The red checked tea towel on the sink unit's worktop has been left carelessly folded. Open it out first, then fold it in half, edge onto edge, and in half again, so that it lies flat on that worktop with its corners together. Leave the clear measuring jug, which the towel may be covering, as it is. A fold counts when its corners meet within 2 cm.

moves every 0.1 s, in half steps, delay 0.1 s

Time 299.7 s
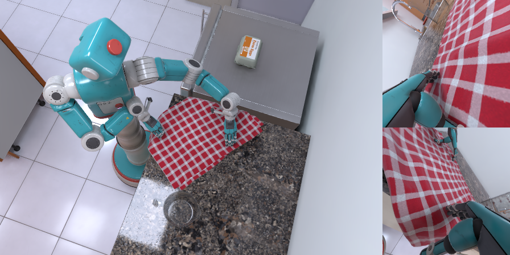C569 R473795360498600502582503443063t510492581i514569582m503566584r492570580l482569567e415774341 L547804359506600500497500600063t510525569i514413570m503412571r492412568l480417554e506764410

R530474431494508485500e500474465 Li499500500
R535488417493510483500e495470462 Lm501504502
R538494414493510481500e497464459
R538496414495508483500e501458458 Lt500499500
R539500416496506485500e505462467
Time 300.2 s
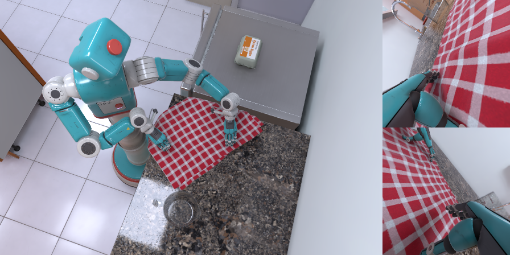C569 R482790340512599497577489438063t510492581i514569582m502570583r492570580l482569567e415765331 L547804359506600500497500600063t510525570i513412570m503412571r492412568l480417554e506764410

R540504416497504488500e511468480 Li501500500
R541510418498502492500e521464488
R540512422e528468496
R537514427499500496500e535476505
R531512441
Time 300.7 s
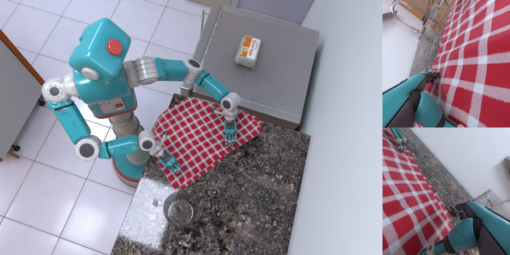C569 R492792320519598495575483436063t510492581i514569582m502570583r492570580l482569567e418758328 L547804359506600500497500600063t510525569i514412570m503412570r492412568l480417554e506764410

R521508457 Lm501503503
R510504476 Li500501501
hold
hold
Rt502500500
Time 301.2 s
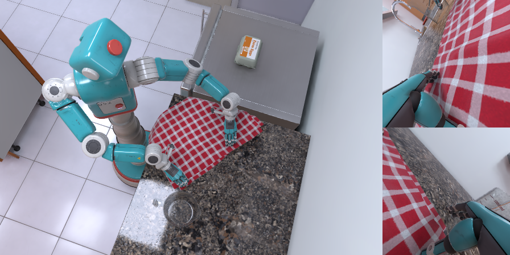C569 R498794310520598495575481436063t510492581i514569582m502570583r492570580l482569567e424756330 L547804359506600500497500600063t510525569i514412570m503412571r492412568l480417554e506764410

Rt516499499 Lm500504503
Rt518499498
Rt518499498
Rt517501496
Rt515501496
Rt516502494
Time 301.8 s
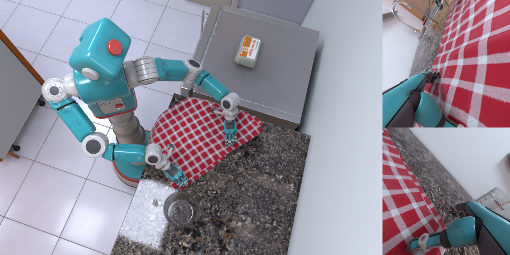C569 R498794310520598495575481436063t534491578i514569582m502570583r492570580l482569567e424756330 L547804359506600500497500600063t510525569i514412570m503412571r492412568l480417554e506764410

Rt516502493
Rt515503491
Rt514503491 Lt500500501
Rt513504490 Li501501500
Rt511504491
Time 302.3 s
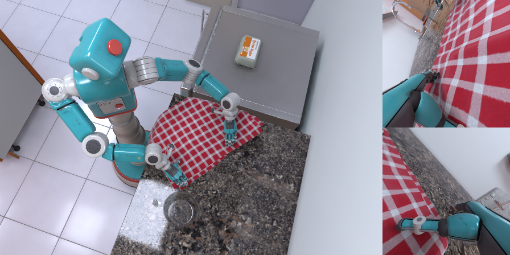C569 R498794310520598495575481436063t557495566i514569582m502570583r492570580l482569567e424756330 L547804359506600500498500600063t510525570i514412570m503412571r492412568l480417554e506764410

Rt511504489
R498498501t510505488
Rt510506487
Rt509507486 Li499500500m501504502
R497504503t507506486
